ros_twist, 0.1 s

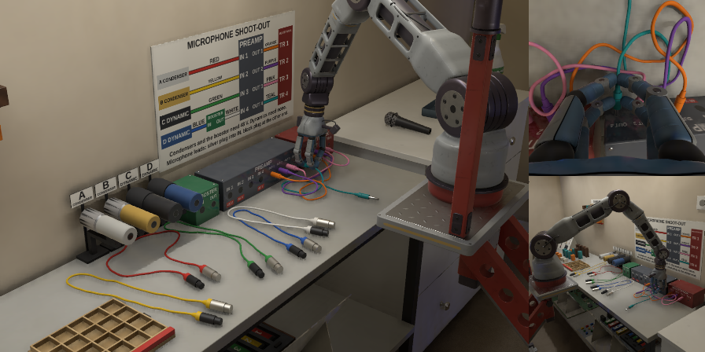R 762 -226 52, 1 10 -99, -2 99 10, 0, tips 19 -6 148, 18 7 148, -18 12 146, -18 -11 145. Base. Camera -308 1359 866, 56 -72 -41, -79 -62 0

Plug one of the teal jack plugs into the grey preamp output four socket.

twist: {linear: {x: 0.037, y: -0.003, z: 0.001}, angular: {x: 0.00, y: 0.00, z: 0.00}}
gripper: {position: 0.000}
thumb: {thumb_x: 0.000, thumb_y: 0.000, thumb_z: 0.000}
index: {index_x: 0.000, index_y: 0.000, index_z: 0.000}
middle: {middle_x: 0.000, middle_y: 0.000, middle_z: 0.000}
ring: {ring_x: 0.000, ring_y: 0.000, ring_z: 0.000}
cmd_vel: {linear: {x: 0.000, y: 0.000}, angular: {z: 0.00}}
